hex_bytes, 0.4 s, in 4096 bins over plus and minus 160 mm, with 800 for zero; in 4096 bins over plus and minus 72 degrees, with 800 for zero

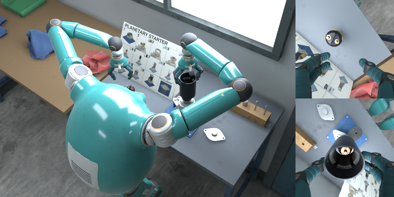R 96 1192 1070, -1 100 0, -98 -1 -19, 69, tips 0 -45 145, 12 41 143, -12 41 145. L -242 1332 1240, 0 100 1, -99 0 -11, 62, tips 0 40 146, 12 -39 147, -12 -39 147. Base. Camera 1465, -6 78 63, 100 8 0

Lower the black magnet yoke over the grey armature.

7FF7FA87C800800800910800800800800800800800800800800800800800800800810800800800800800800800800800800800800
